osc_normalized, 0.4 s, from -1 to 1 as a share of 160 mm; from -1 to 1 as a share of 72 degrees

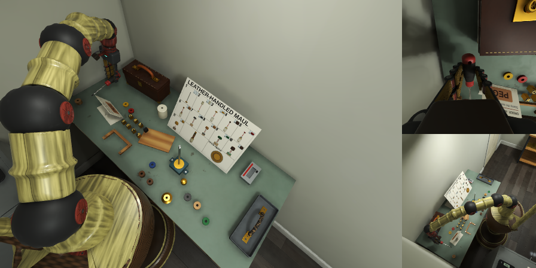R 751 292 83, -11 14 -98, -37 -92 -9, 32. Base. Camera 54 -276 886, 50 0 -87, 20 -97 12

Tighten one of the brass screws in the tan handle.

[0.101, -0.022, 0.513, 0.192, -0.199, 0.214, 1.00, 0.000, 0.000, 0.000]
